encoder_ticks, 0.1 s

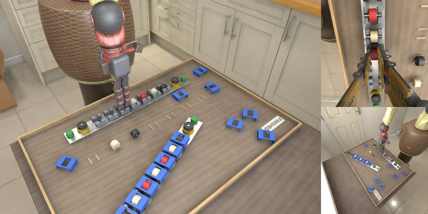R joints 31 18 46 96 1 21 72, 437 -240 61, -1 1 -100, 97 -23 -1, 15. Torso joints 367. Base. Camera 940 -641 599, -48 57 -67, 78 63 -2
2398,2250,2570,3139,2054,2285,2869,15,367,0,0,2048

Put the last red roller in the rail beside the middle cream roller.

2399,2253,2572,3138,2054,2279,2868,0,367,0,0,2048
